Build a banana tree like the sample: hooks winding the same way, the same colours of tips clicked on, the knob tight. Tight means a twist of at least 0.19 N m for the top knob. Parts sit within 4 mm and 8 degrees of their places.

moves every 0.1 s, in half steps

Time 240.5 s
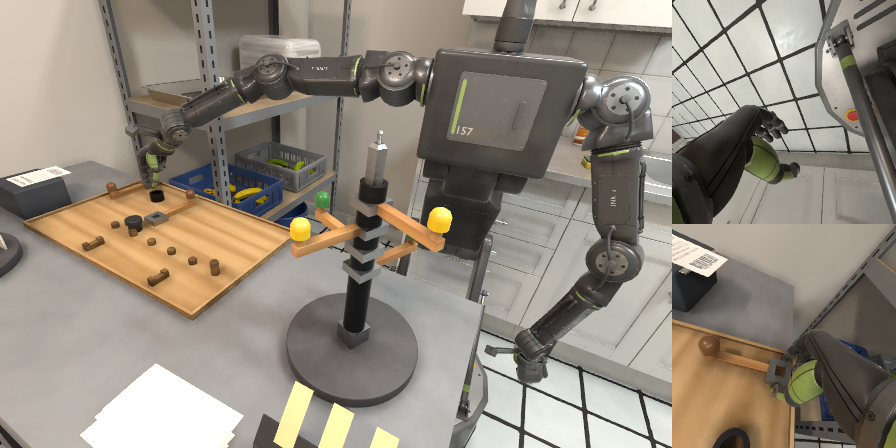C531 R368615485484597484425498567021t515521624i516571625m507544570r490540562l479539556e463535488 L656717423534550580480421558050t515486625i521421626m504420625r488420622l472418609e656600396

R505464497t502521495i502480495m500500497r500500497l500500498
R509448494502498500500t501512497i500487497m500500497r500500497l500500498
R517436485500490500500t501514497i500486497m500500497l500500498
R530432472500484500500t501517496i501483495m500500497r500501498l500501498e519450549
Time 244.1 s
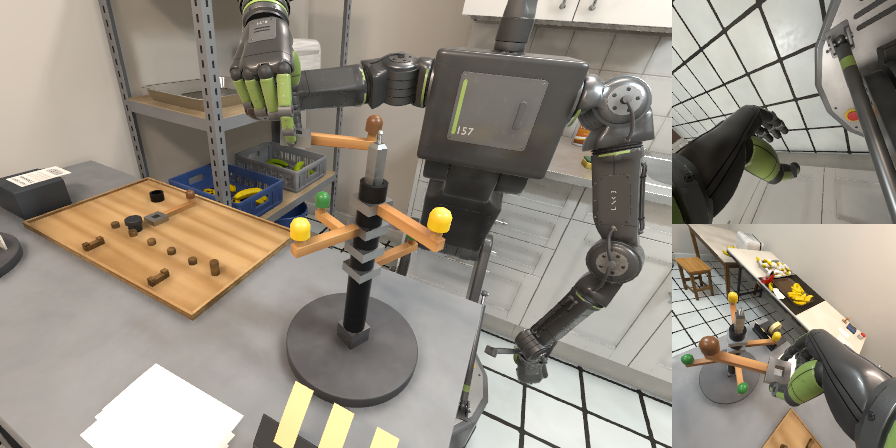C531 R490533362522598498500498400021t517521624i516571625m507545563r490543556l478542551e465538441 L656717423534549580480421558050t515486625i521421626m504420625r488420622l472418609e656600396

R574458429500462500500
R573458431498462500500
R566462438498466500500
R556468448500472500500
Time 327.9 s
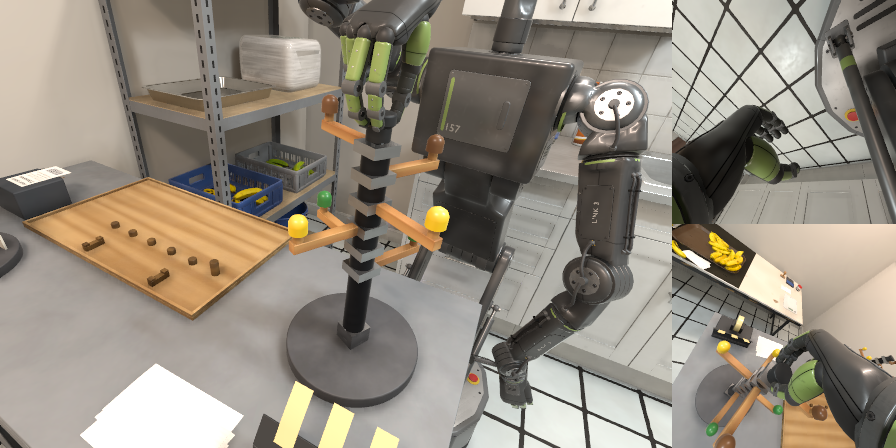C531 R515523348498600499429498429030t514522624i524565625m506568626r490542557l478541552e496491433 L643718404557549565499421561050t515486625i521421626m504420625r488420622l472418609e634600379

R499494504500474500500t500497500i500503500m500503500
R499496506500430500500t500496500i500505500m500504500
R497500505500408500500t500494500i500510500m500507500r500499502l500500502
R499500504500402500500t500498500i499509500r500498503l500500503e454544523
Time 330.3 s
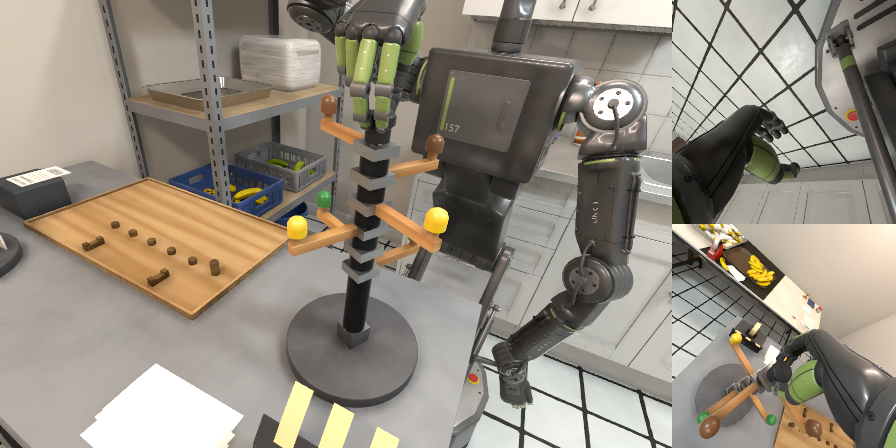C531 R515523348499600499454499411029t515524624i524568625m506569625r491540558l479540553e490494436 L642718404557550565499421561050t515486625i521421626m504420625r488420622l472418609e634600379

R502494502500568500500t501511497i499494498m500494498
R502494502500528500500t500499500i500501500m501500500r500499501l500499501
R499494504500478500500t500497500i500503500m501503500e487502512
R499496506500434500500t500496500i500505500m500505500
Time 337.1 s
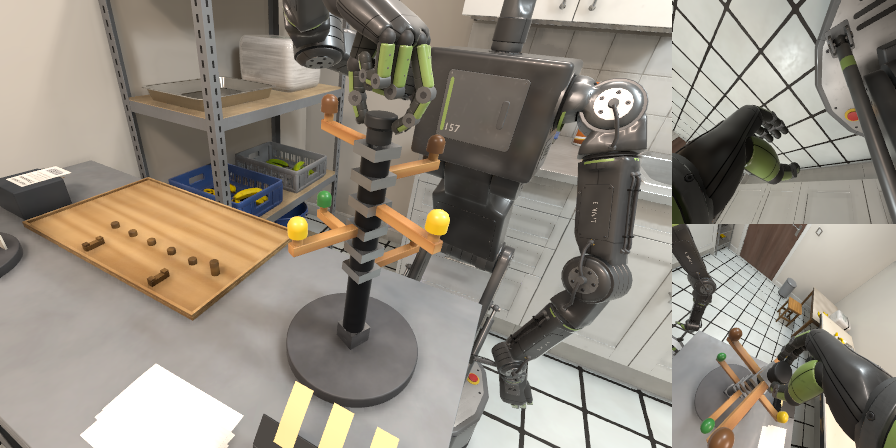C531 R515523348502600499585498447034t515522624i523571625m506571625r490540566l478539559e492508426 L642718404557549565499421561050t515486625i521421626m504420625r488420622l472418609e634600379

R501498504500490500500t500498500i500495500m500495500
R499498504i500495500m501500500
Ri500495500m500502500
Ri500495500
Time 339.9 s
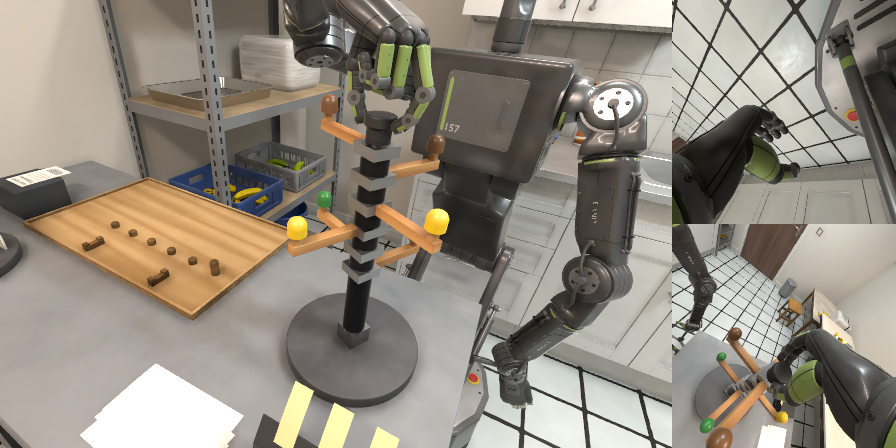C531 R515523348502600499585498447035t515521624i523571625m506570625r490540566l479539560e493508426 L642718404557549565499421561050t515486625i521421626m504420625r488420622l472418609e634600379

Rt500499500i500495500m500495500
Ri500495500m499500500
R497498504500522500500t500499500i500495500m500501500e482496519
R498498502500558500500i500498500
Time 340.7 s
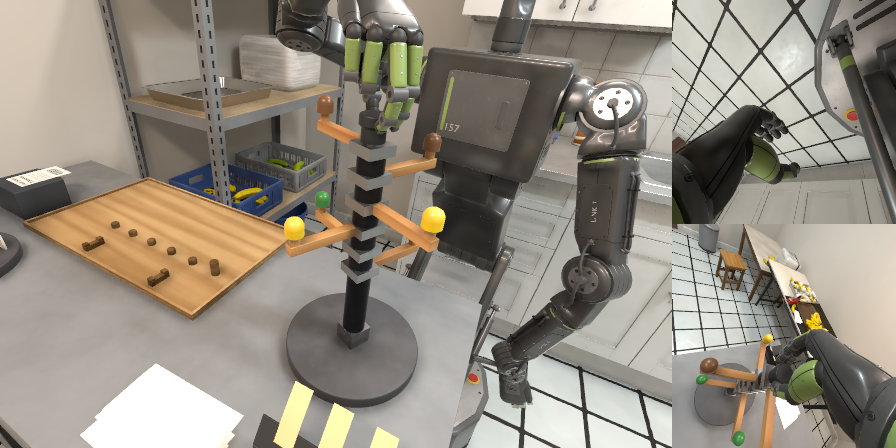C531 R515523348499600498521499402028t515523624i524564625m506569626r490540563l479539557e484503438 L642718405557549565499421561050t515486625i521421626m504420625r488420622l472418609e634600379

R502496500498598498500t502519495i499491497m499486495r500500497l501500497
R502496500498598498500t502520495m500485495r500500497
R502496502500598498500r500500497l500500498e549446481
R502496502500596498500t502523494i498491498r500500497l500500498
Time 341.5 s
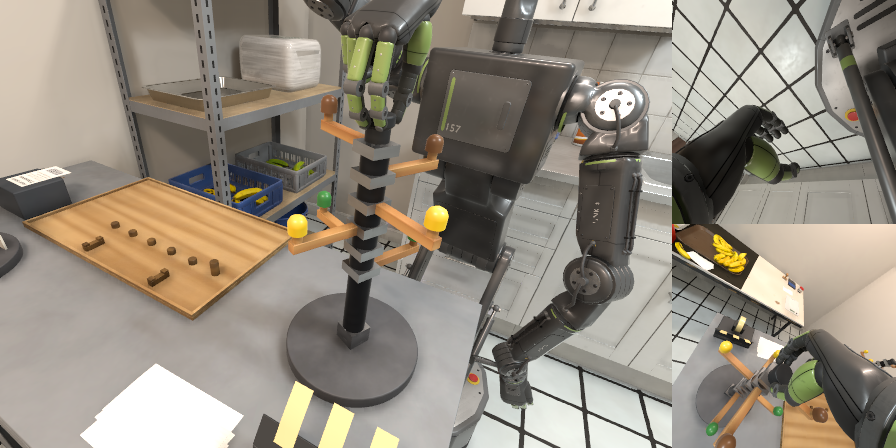C531 R515523348498600499436498423031t515521624i524564625m506570626r491540560l479540555e497488434 L643718404557549565499421561050t515486625i521421626m504420625r488420622l472418609e634600379

R498498508500414500500t500494499i500510500m499508499r500500502l501500501
R497500505498404500500t500495500i500510500m500506499l501499502
R500500502498402500500t500499500i500509500r500500502l500499504
R500500500500404500500i500504501m501500500r500500502l500500503e474552499
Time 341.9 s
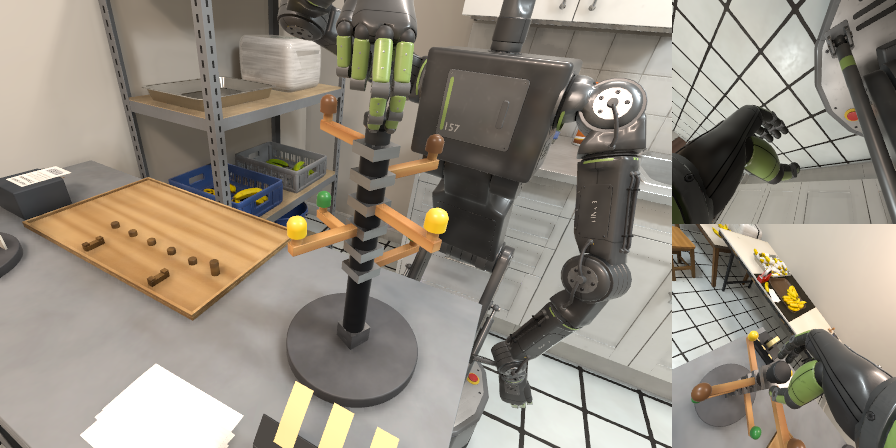C531 R515523348499600498502498400045t514516624i524576625m506576625r491540562l479539557e486497439 L642718405557549565499421561050t515486625i521421626m504420625r488420622l472418609e634600379

R500500502500404500500r500500502l500500503
R502498502500402500500r500500502
R502500502500402500500t500505500i499494500m500495500r499501503l500500501
R502500502500402500500
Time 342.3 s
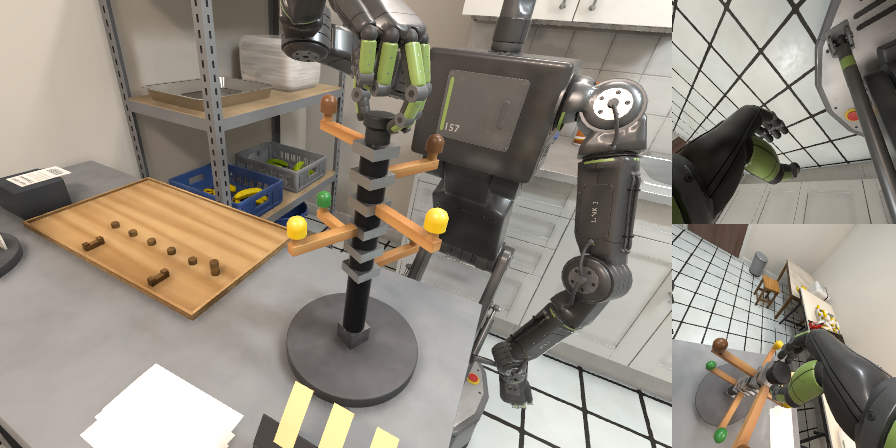C531 R515523348501600499568499427039t515519624i524573626m506573625r490540565l479539560e487507433 L642718404557549565499421561050t515486625i521421626m504420625r488420622l472418609e634600379

R501500504498422500500t500505500i500494500m500495500
R503500505498460500500t500504500i500494500m500495500
R499500504500488502500t500499500i500494500m500495500
Ri500494500m500500499
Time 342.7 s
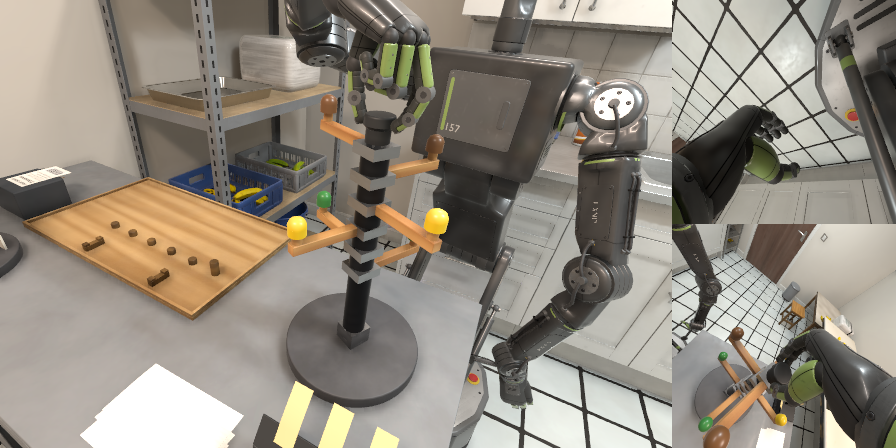C531 R515523348502600499585498448033t515521624i524567626m506569626r490540566l479539560e494507425 L642718404557550565499421561050t515486625i521421626m504420625r488420622l472418609e634600379

Rt501510499i500496499m500497499r500500499l500500499
R500498502t502523495i499493497m500493497r500500497l501500498
Rt502523494i499492497m499491497l501500497
Rt501520495r500500497
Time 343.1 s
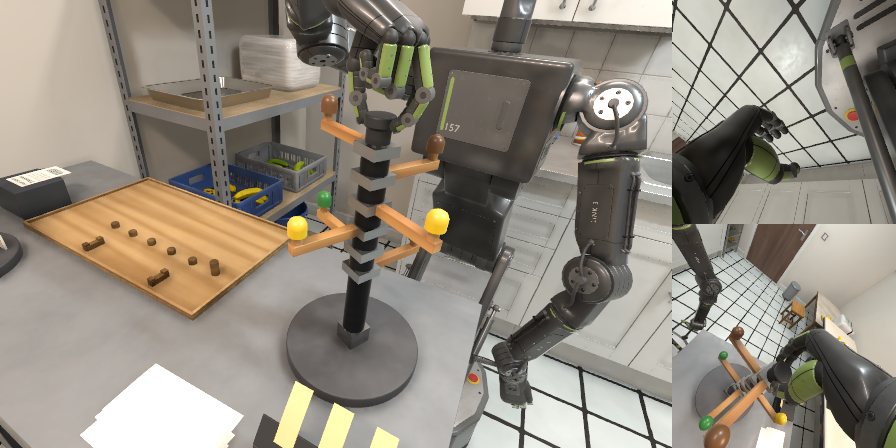C531 R515523348501600499585498448029t516523624i524567625m506569625r490540564l479539557e494507425 L642718404557549565499421561050t515486625i521421626m504420625r488420622l472418609e634600379

Rt501520495i498489497m500489497r500500497l501500497
R499498504498504500500r500500497
R499498504500536500500r500500497l500500498e469498530
R497498504500570500500t501521494r500501497l500500498
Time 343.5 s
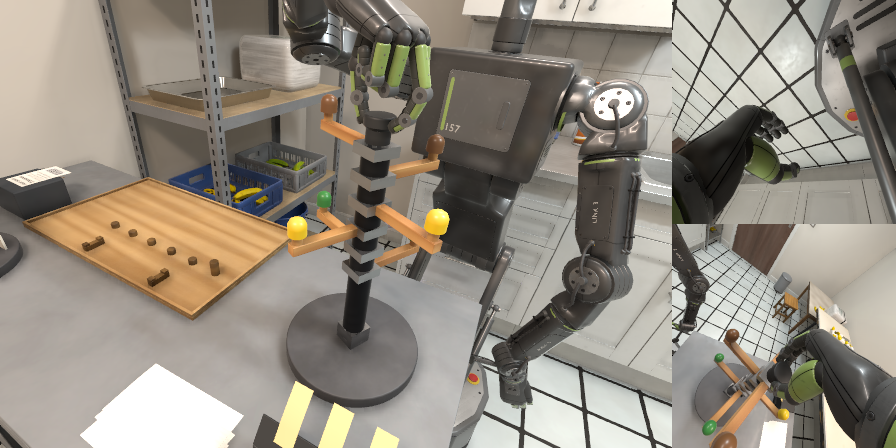C531 R515523348501600499579499439029t515523624i524566625m507568625r490540560l479539555e491507428 L642718404557549565499421561050t515486625i521421626m504420625r488420622l472418609e634600379

R497498505498590500500t502523494i498489497m499488496l500501498
R499498504498594500500t502525493i498488497r500501497l500501498e469470553
R502498502500596498500m499487495
R504498503500598498500t503527492i498487496m500486495r500501498l500501499
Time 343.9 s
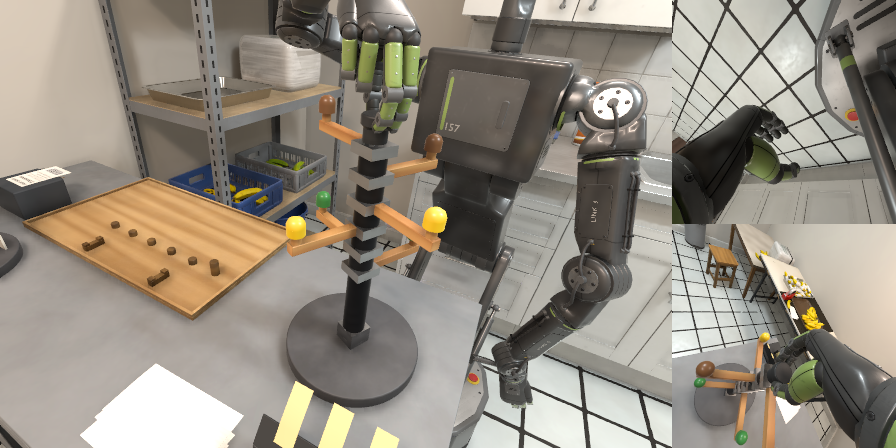C531 R515523348500600499514499401029t514523624i524566626m506568625r490541557l479540552e484501439 L642718404557549565499421561050t515486625i521421626m504420625r488420622l472418609e634600379

R504498501498598498500i498486496l500501499
R502498500498598498500t504529490m500485494r500501499l500501499e540442492
R502498502500598498500m499485494r499501499l500501499
R502498502500594500500t504525492i498488496m499487495
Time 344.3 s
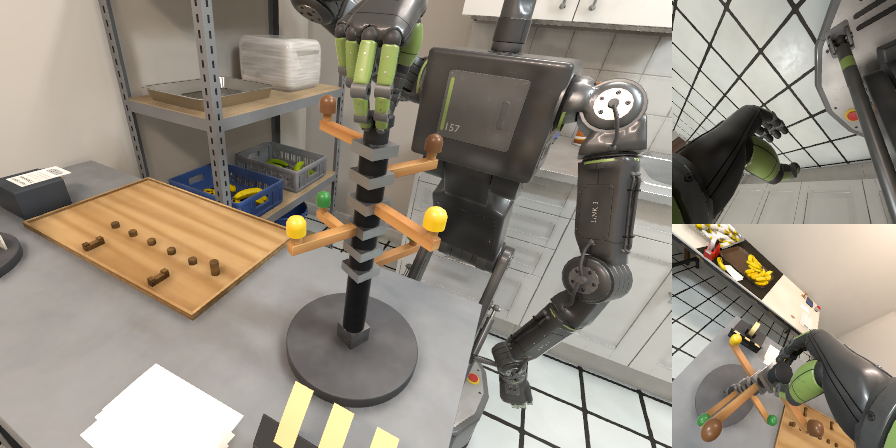C531 R515523348499600499445498417028t511524624i524565626m507569625r490542556l478542551e492490438 L642718404557550565499421561050t515486625i521421626m504420625r488420622l472418609e634600379

R502496502500566500500t503510498i499495499m499494498r500501500
R499498504500488500500t504499500i500501500m500499500r501499501l500499501
R497498505t506497501i500504500m500502500
Rt504495500i500506500m500504500
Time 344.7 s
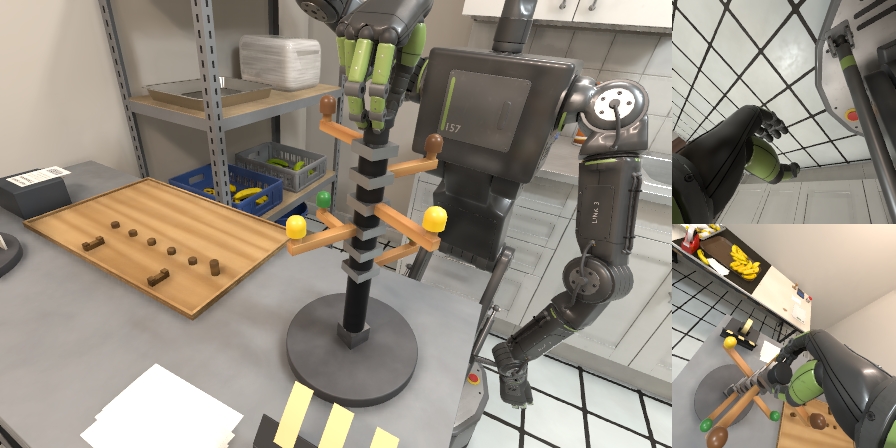C531 R514523348498600499442498419033t512521624i524567626m507570626r491542557l478541552e494489436 L643718404557549565499421561050t515486625i521421626m504420625r488420622l472418609e634600379

Rt503494500i499510500m500507500r500499502l501500501
Rt502497500i499509500m500505500r499501504l501498503
Ri500504500m500502500r499499505l501499505
R502498502500496500500t500501500
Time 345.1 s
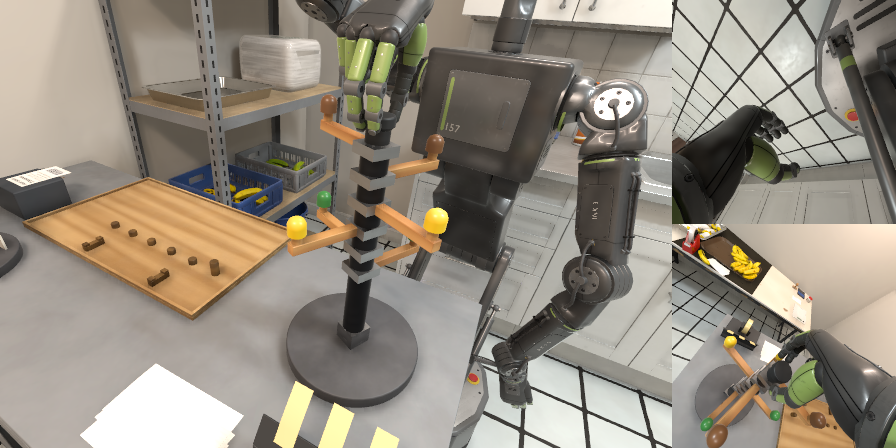C531 R515523348498600499442498419045t515517624i523577626m507576625r490541561l479539555e494489436 L642718404557550565499421561050t515486625i521421626m504420625r488420622l472418609e634600379

R499496504500466500500r500500502l500500502
R497494505498430500500t500505500i500495500m500495500r500500504l500500503e458530526
R494494507498410498500i500494500
R495496505498410500500t500504500i500494500m500495500
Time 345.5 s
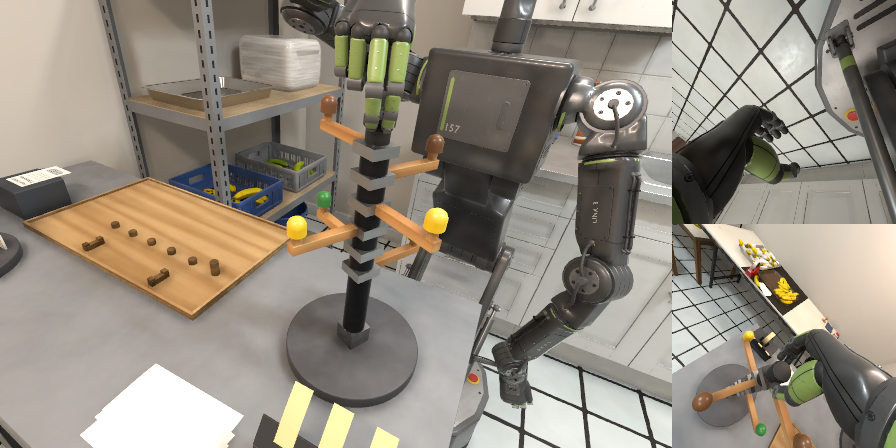C531 R515523348500600498482498402037t515520624i524573626m507572626r490541565l478539559e487495440 L642718404557550565499421561050t515486625i521421626m504420625r488420622l472418609e634600379

R498496502498442500500t500504500i500494500m500494500
R502496502500478500500i500494500m500494500
Rt500499500i500499500m500497500
R504498503t501511498i499494498m499495498r500500499
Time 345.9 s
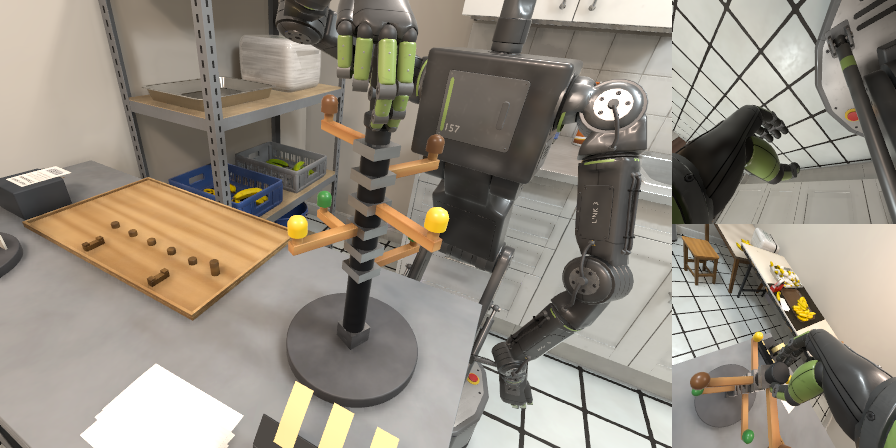C531 R515523348500600498508498400032t515521624i524568626m507568626r490541566l478539559e484499440 L642718404557550565499421561050t515486625i521421626m504420625r488420622l472418609e634600379

Rt502525493i498489496m499490495r500500497l501500498
Rt503535488i498484495m499485494
R499498504m500486494r500500497l501501497
Rt503533488i498483495m500484494r500500497
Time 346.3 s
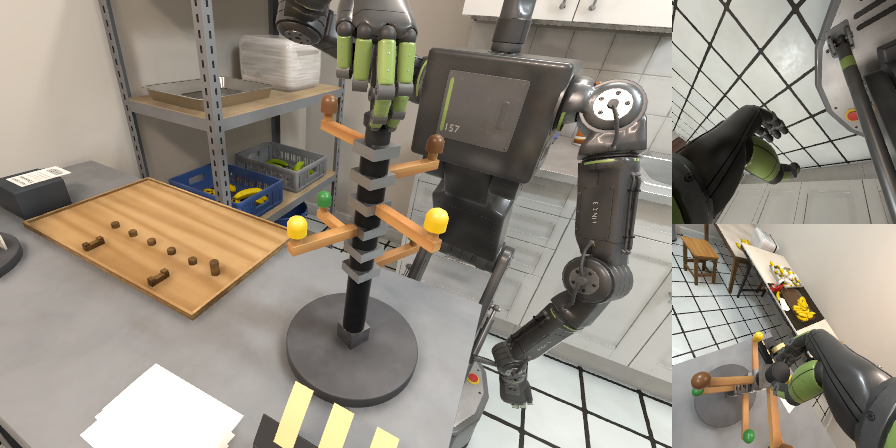C531 R514523348500600498508498400028t515524624i524567625m506567625r490541562l479540556e484499440 L642718404557549565499421561050t515486625i521421626m504420625r488420622l472418609e634600379

Rl501500498
Rr500500497l500500498
hold
R503498505r500501497l500500498
hold
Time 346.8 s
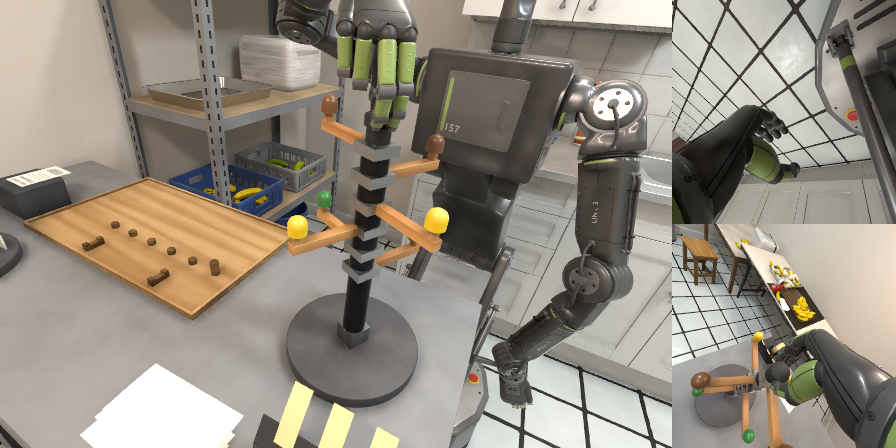C531 R515523348500600498508498400028t515524624i524567625m507568625r490541559l479540554e484499440 L642718404557549565499421561050t515486625i521421626m504420625r488420622l472418609e634600379

Rr500501498l500501498
hold
hold
R500498502500508500500r500501499l500501499
R500498502498516500500
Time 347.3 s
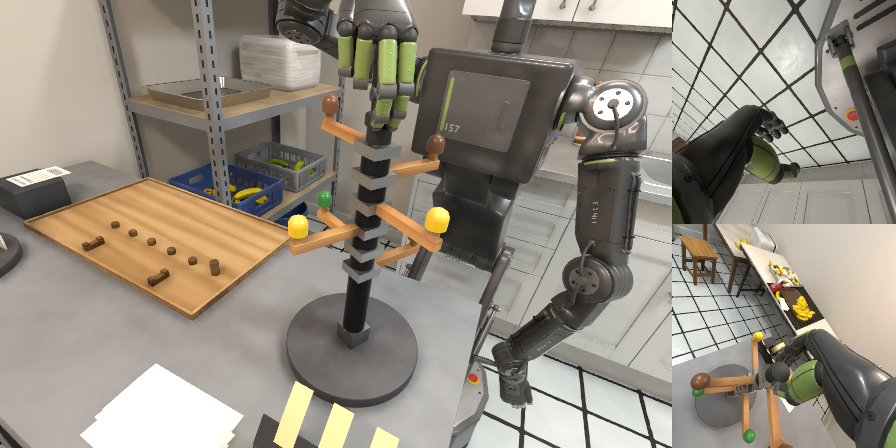C531 R515523348500600498505498400028t515524624i524567625m507568625r490542557l478541552e484499440 L642718404557549565499421561050t515486625i521421626m504420625r488420622l472418609e634600379

R502498502498520500500
R499498504500522500500e507480504
R500498502500522500500
R500498502500520500500t508533488m498482492r499501499
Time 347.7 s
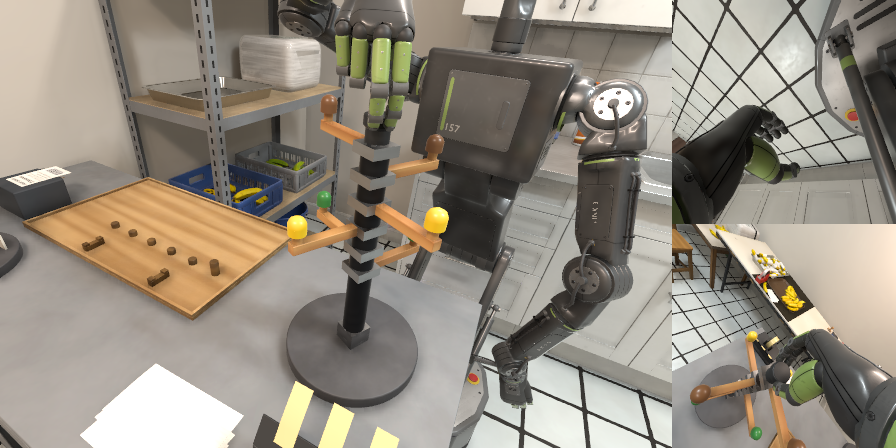C531 R515523348500600498492498400028t512524624i525567625m507568626r490542556l478542551e486496441 L642718404557549565499421561050t515486625i521421626m504420625r488420622l472418609e634600379

R499498504500522500500
R499498504500522500500
R501498504500522500500t512533488
R499498504500522500500
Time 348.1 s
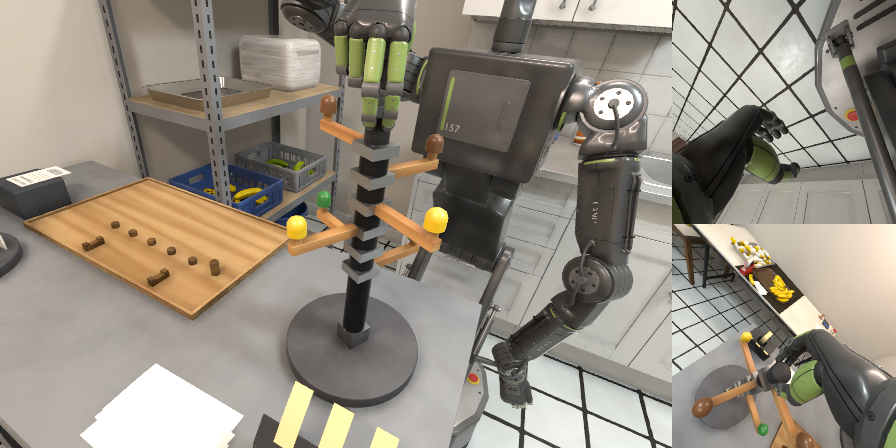C531 R515523348500600497475497403027t509525623i525566625m506568626r489543556l478542551e487494440 L642718404557549565499421561050t515486625i521421626m504420625r488420622l472418609e634600379

R499498504500516502500
R499498504500512502500t515533488i496484495
R499498504500498498500
R499498504500494498500
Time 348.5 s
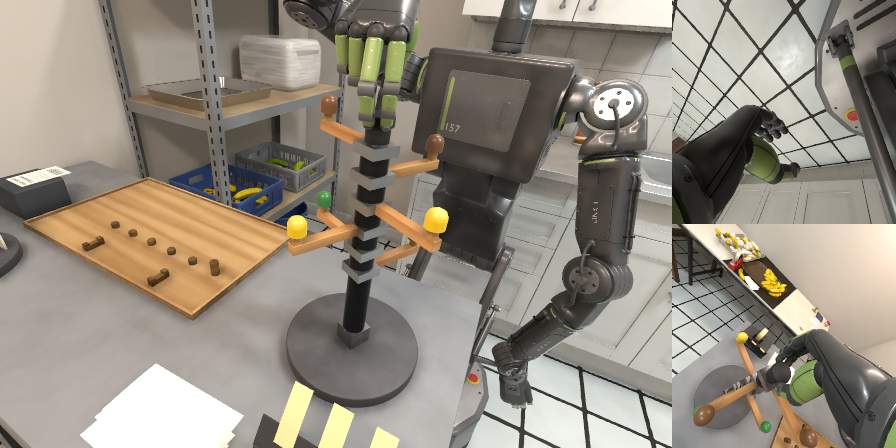C531 R515523348499600497468497405027t509525623i525566625m506568625r489543556l478542551e488493440 L642718404557550565499421561050t515486625i521421626m504420625r488420622l472418609e634600379

Rt516533487
hold
hold
R500498502500490500500t515530490i497484495m500485494
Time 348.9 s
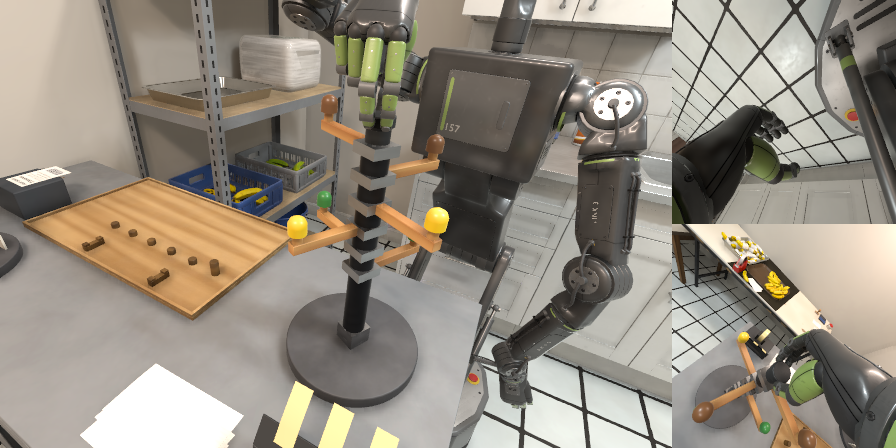C531 R515523348500600497471497404027t512525624i525567626m505568625r489543556l478542551e488493440 L642718404557549565499421561050t515486625i521421626m504420625r488420622l472418609e634600379

R500498502500478500500t514525492i497486496m500487495
R500498502500472500500t513522494i497488496m500489496
R502498500498470500500t511519495i497489497m500491497
R504498501498472500500t507517496i497489497m500492497
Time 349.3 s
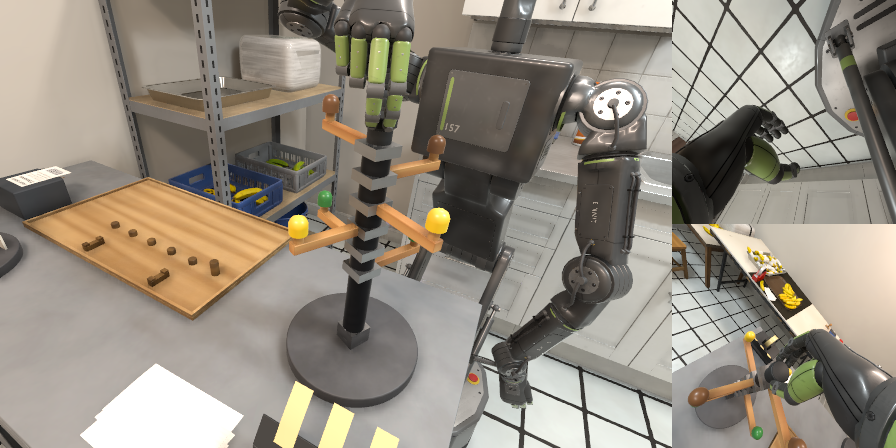C531 R515523348501600497491497400029t518523624i524568626m506566625r489543556l478542551e485497440 L642718404557549565499421561050t515486625i521421626m504420625r488420622l472418609e634600379

R504498501500474500500t504516496i498490497m500494497
R504498501500484500500t502515497i498491498m500495498
Rt500514497m501496499
R502498502t499513497m501497499
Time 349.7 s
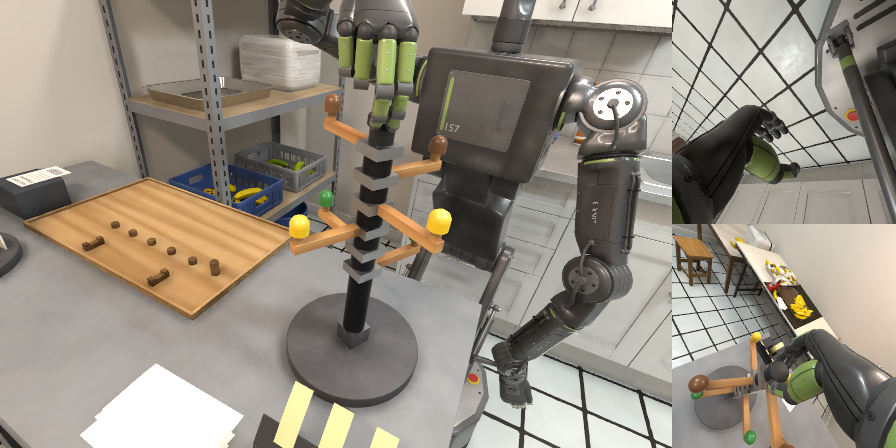C531 R515523348501600497504497400029t520523624i523568626m505566625r489543556l478542551e485499440 L642718404557549565499421561050t515486625i521421626m504420625r488420622l472418609e634600379

hold
Rt498512497
Ri499491498
Rt498512498i499492498
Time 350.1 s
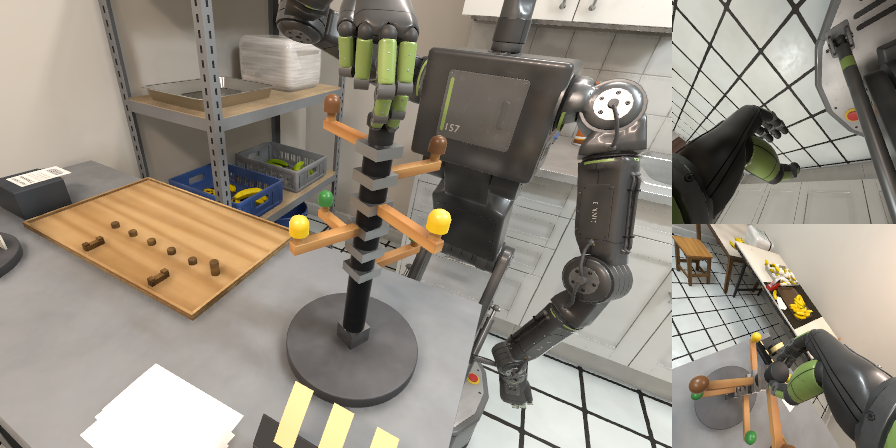C531 R515523348501600497504497400029t519523624i523568626m506566625r489543556l478542551e485499440 L642718404557549565499421561050t515486625i521421626m504420625r488420622l472418609e634600379

hold
Rt498512498
R502498502500498500500
R502500502500490500500
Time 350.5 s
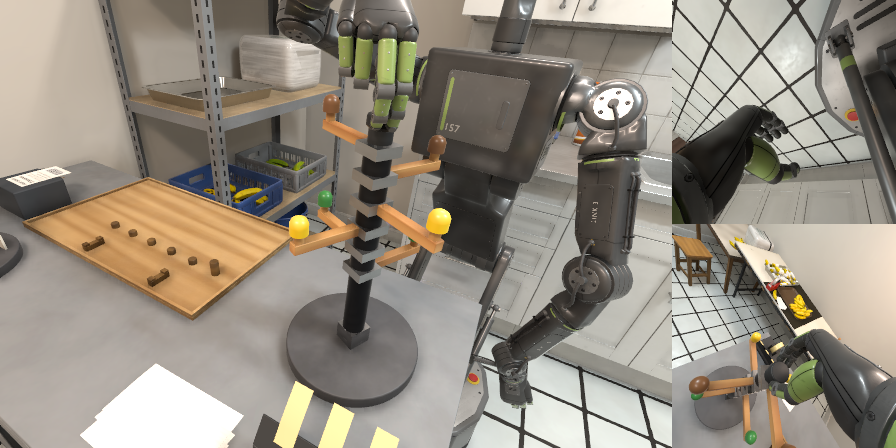C531 R515523348501600497504497400030t518522625i523568626m506567625r489543556l478542551e485499440 L642718404557549565499421561050t515486625i521421626m504420625r488420622l472418609e634600379

R502500502500482500500
R499498504500486500500
Rt497512497i500493498
hold
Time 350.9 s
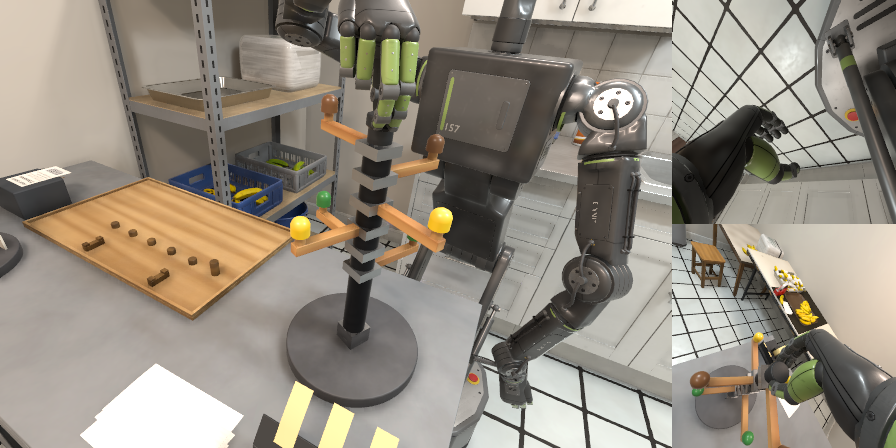C531 R515523348501600498512498401030t518522624i523568626m506566625r489543556l478542551e484501439 L642718404557549565499421561050t515486625i521421626m504420625r488420622l472418609e634600379

R502500502t496512497
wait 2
R502498502t497506499i500496499m500498499
R502496502t501500500i500500501m500499500
R502498502t500498500i500502500m500502500
Rt500496500i500504500m500504500
Rt499492500i500511499m500512500r500499502l500499501
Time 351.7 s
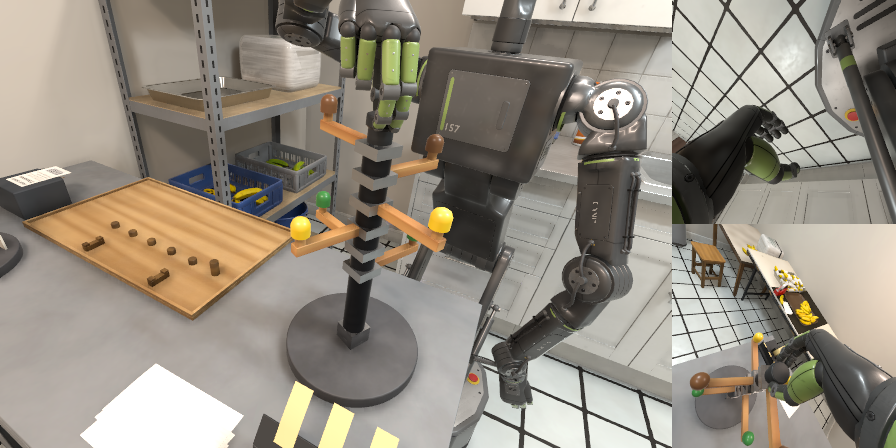C531 R515523348501600498513498401034t518520624i524570626m506569625r489543556l478542551e484501439 L642718404557549565499421561050t515486625i521421626m504420625r488420622l472418609e634600379

R499494504t498499500i500503500m500504500l500500503
R499486504t498496500i500506500m500508500r500498506l501498504
R499476504t498498500m500504500r500499504l500499503e508482502
R504464511t499498500l501498505e507478506
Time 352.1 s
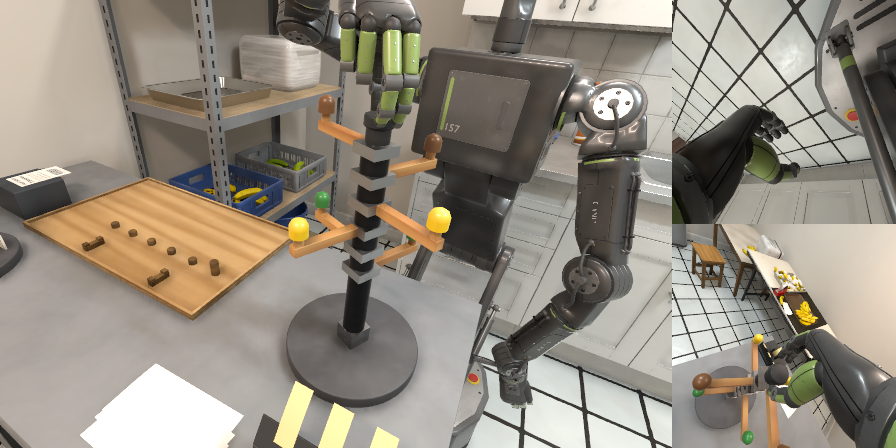C531 R515520348501600498513498401048t516515625i524578626m506578625r490541561l478540555e485499440 L642718404557549565499421561050t515486625i521421626m504420625r488420622l472418609e634600379

R505456524r500500502
R509454547t499500500
R513458568r500500502l501500502
R520468590r500500502
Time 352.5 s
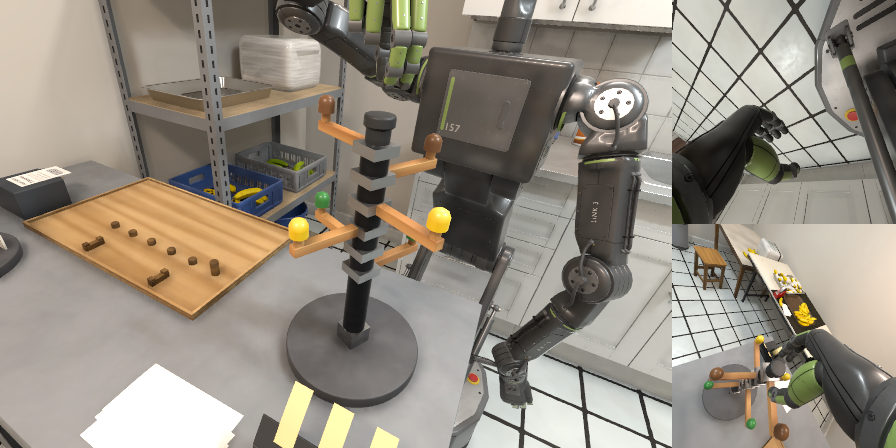C531 R517511357501600497513497401050t515514625i524579626m506579625r490541563l478539559e483495445 L642718404557549565499421561050t515486625i521421626m504420625r488420622l472418609e634600379

R523478605r500500502e471488570
R522486601r500500502e476490568
R519488586
R514492560r500499501
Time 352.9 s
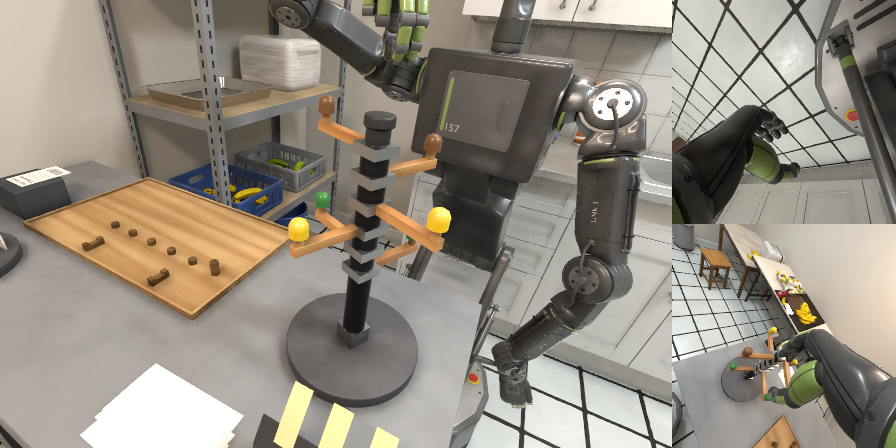C531 R521508377501600497512497401050t515514625i524579626m506579625r490541565l479539560e478493459 L642718405557550565499421561050t515486625i521421626m504420625r488420622l472418609e634600379

R508494538
R506498520
hold
hold
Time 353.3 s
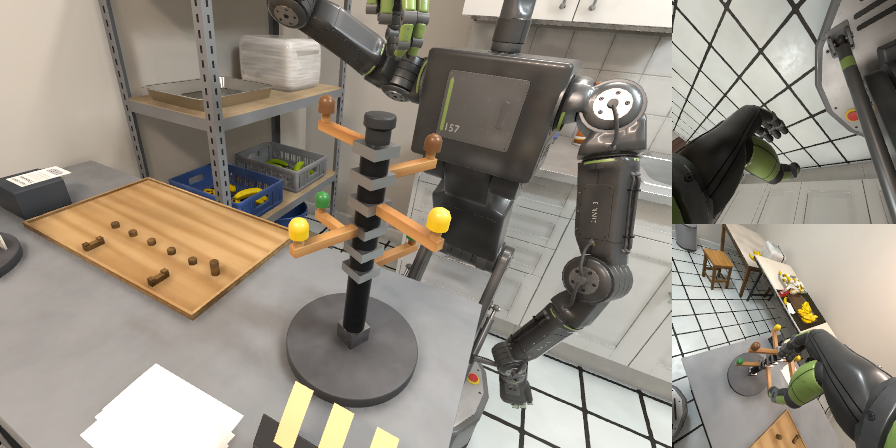C531 R522508382501600498513498401050t515514625i524579626m506579625r490540566l479539560e477493462 L642718404557549565499421561050t515486625i521421626m504420625r488420622l472418609e634600379

hold
hold
R497498487t500501500
R492502468
R487506442
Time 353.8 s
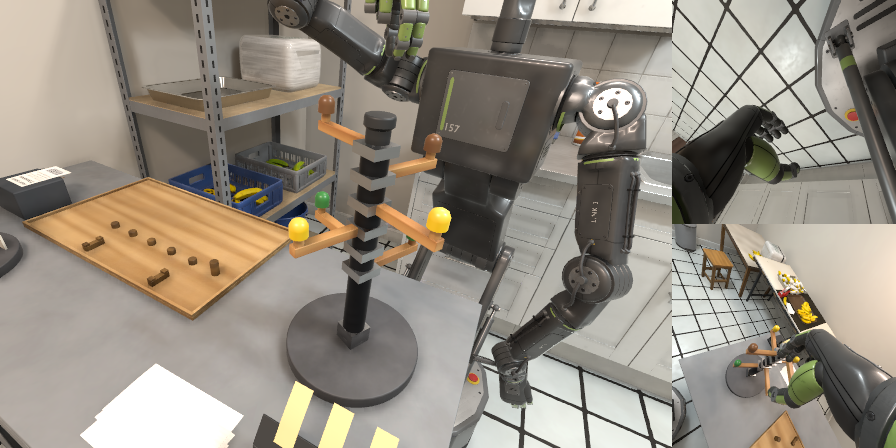C531 R522508379501600498513498401050t515515625i524579626m506579625r490540566l479539560e478493460 L642717404557550565499421561050t515486625i521421626m504420625r488420622l472418609e634600379

R484508421
R481510406e527500438
R481512404
R480514416
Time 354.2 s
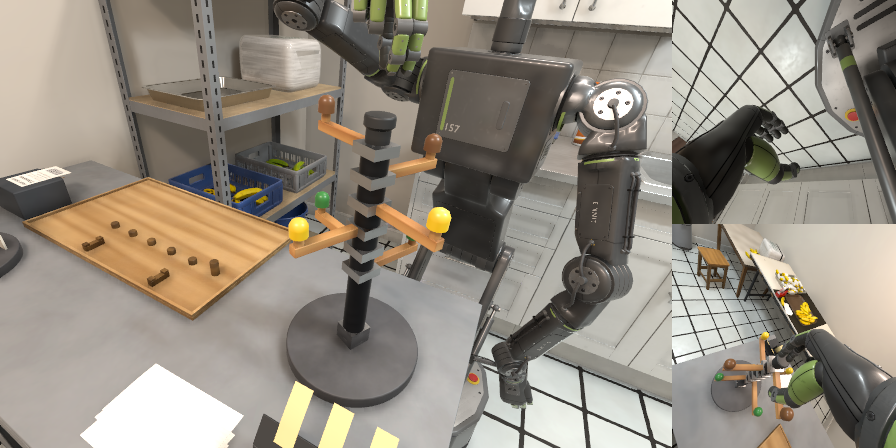C531 R517510359501600498513498401049t515515625i524579626m506579625r490540566l479539560e483494447 L642718404557549565499421561050t515486625i521421626m504420625r488420622l472418609e634600379

R484522431
R488530457
R494534478
R499534496
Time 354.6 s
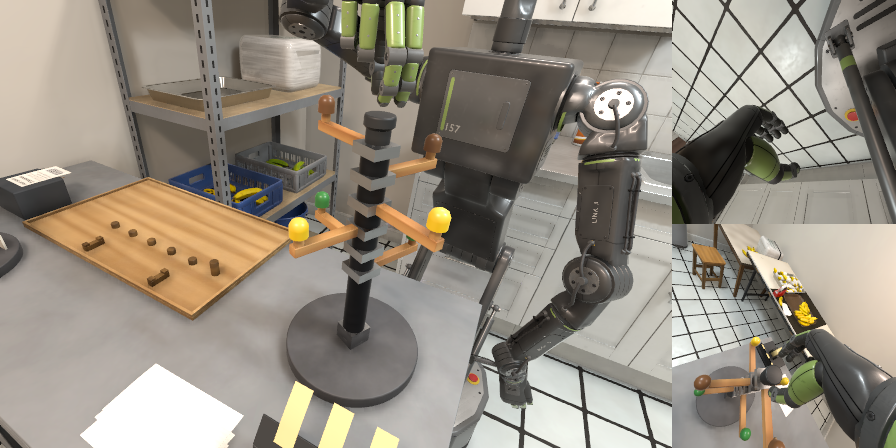C531 R515516348501600498513498401049t515515625i524579626m506579625r490540566l479539560e486497439 L642718404557549565499421561050t515486625i521421626m504420625r488420622l472418609e634600379

R502530502
R499520504
R499512504t500505500i500495500m500495500
R500508502
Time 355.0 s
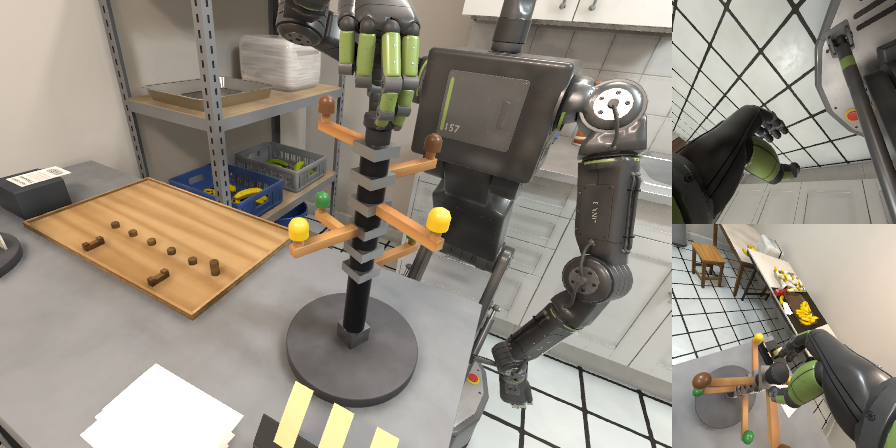C531 R515522348501600498513498401047t515516625i524578626m506578625r490540566l479539560e484500440 L642718404557549565499421561050t515486625i521421626m504420625r488420622l472418609e634600379

Rt500505500i500494500m500495500
R501496504t500505500i500494500m500495500
R501494504t500504500i500494500m500495500
Rt500504500i500494500m500495500
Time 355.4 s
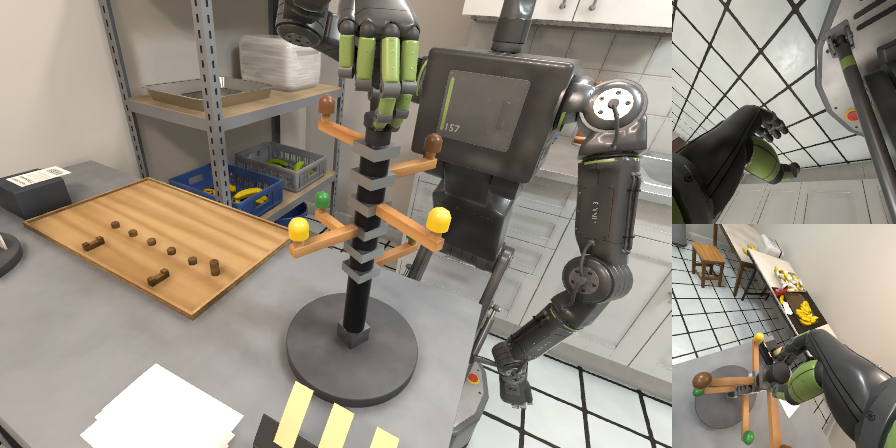C531 R515522348501600498513498401034t515522625i524570626m506571625r490540566l479539560e484500440 L642718404557549565499421561050t515486625i521421626m504420625r488420622l472418609e634600379

R500500502t500505500i500494500m500495500
Rt500501500i500498500m501500500
Rt500506499i500497499m500499499l500500499
Rt501511497i499496498m500497498r500500497l500500497
Rt501513497i499494498m500495498l501500497
Rr500500497
